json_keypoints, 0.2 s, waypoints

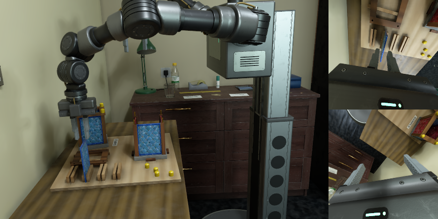R 466 -203 396, 0 0 -100, 71 71 0, 110. L 643 317 160, -1 0 -100, -100 0 1, 22. Base. Camera 414 1244 488, -5 -96 -27, -100 6 -5
{"right": {"points": [466.4, -203.1, 516.0, 420.3, -249.1, 396.1, 512.3, -157.2, 395.9]}, "left": {"points": [644.4, 316.8, 280.2, 621.9, 316.9, 160.5, 664.0, 316.8, 160.0]}, "base": [0.0, 0.0, 0.000]}

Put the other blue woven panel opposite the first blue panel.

{"right": {"points": [466.6, -203.3, 515.7, 420.4, -249.2, 395.8, 512.5, -157.4, 395.7]}, "left": {"points": [645.5, 318.0, 264.8, 622.0, 317.9, 145.3, 664.2, 318.2, 144.4]}, "base": [0.1, 0.0, 0.000]}
